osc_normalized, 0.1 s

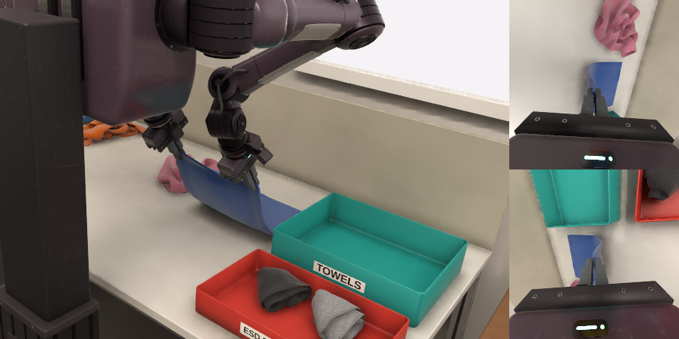R 391 -78 1016, 55 0 -84, -84 1 -55, 4. L 391 159 1018, 54 0 -84, 84 -1 54, 3. Base. Camera -576 -760 1551, 75 53 -39, 60 -80 8

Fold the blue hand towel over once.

[-0.067, 0.000, -0.054, -0.004, 0.055, 0.000, 0.97, -0.068, 0.001, -0.054, 0.002, 0.055, 0.000, 1.00, 0.000, 0.000, 0.000]
